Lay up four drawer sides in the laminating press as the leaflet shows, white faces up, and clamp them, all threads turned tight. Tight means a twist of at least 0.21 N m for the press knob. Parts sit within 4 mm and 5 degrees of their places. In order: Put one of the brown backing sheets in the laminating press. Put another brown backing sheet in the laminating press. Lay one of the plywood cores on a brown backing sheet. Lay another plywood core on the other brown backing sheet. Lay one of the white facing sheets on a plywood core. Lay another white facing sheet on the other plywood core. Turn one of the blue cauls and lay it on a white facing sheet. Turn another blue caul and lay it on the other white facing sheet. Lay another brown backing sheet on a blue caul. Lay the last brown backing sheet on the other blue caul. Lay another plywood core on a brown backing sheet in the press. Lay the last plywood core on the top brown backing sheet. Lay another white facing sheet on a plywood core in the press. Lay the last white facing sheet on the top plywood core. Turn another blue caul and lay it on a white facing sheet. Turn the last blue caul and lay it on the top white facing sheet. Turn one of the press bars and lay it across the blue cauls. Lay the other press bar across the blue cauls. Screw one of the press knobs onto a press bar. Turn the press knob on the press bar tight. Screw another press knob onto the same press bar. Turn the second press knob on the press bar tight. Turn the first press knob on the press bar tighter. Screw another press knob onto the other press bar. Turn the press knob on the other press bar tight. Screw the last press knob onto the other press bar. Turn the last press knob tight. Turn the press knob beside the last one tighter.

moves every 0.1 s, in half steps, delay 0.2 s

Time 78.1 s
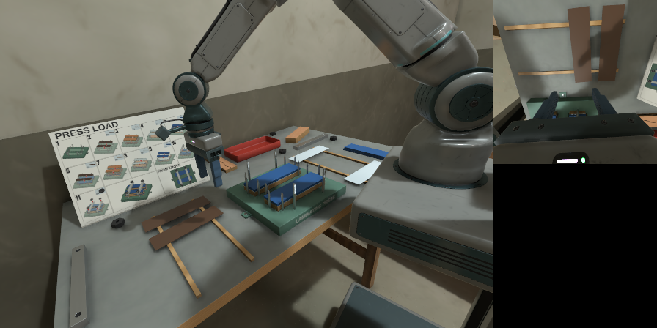C525 R465569380501600500437501578066e535458381

R468576493
R487574495
R500558500
R502540502
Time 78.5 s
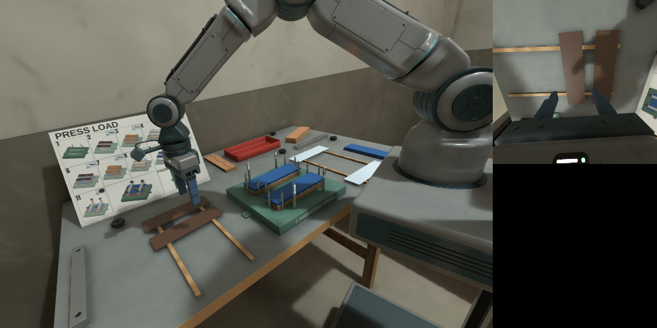C525 R452580376501600500437500577066e524471380

R502522500
R500508500
hold
hold
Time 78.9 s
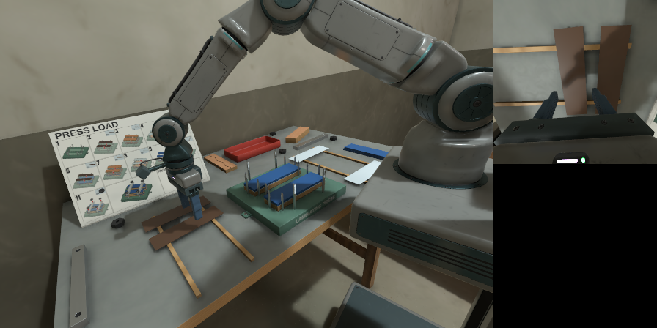C525 R452590376500600500437500577066e520476381

hold
R500512500
R502526498
R502534498
R502534500
